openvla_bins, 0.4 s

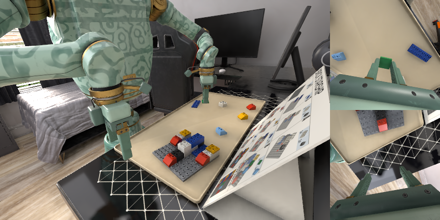R -114 87 398, 6 90 42, 60 30 -74, 80. L 194 -52 765, 7 91 42, 12 -42 90, 31. Base. Camera 372, -7 -91 -42

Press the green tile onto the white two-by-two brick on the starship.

128 128 128 128 128 128 186 96 158 65 125 87 108 1 128 128 128
